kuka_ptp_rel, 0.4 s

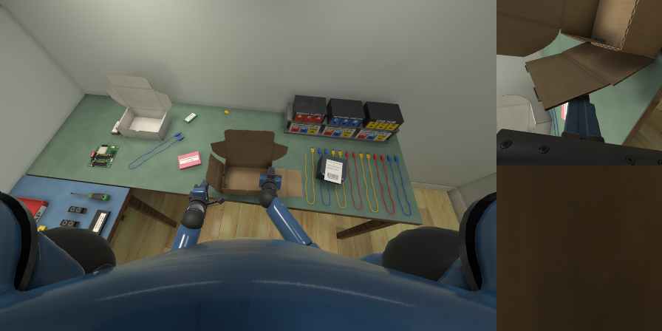R joints -29 -9 87 -54 -42 67, 510 -113 50, 83 -16 -54, 16 99 -4, 7. L joints -8 -30 108 -17 -20 110, 426 191 93, 86 -2 -50, -50 0 -86, 0. Torso joints 774. Base. Head 0 62. Camera 93 1 881, 47 0 -88, 0 -100 0

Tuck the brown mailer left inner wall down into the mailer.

R: PTP_REL {A1 -0.08, A2 0.10, A3 -0.11, A4 -0.03, A5 -0.08, A6 0.03}
R: GRIP(0.0)
L: PTP_REL {A1 -1.89, A2 0.58, A3 0.24, A4 -2.04, A5 -0.75, A6 2.16}
L: GRIP(40.0)
